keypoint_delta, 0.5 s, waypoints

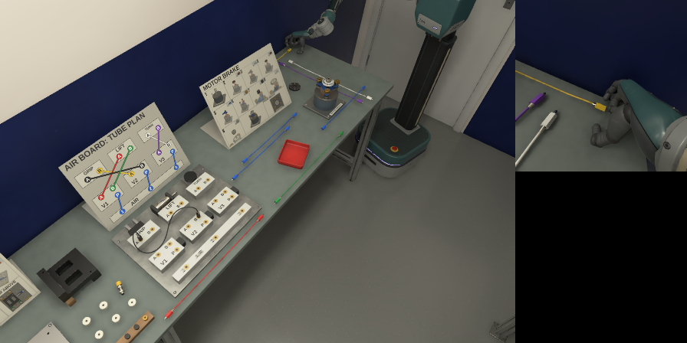R 191 1265 1836, -34 92 -16, -77 -18 62, 35, tips 15 12 111, 15 81 112, 6 44 74, -10 40 67, -21 39 60. Base. Camera 2100, 0 79 62, 100 0 0

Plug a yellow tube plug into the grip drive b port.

R500508501496499502503500497t500503497i500498497m500500500r500500500l500500500 B500500500
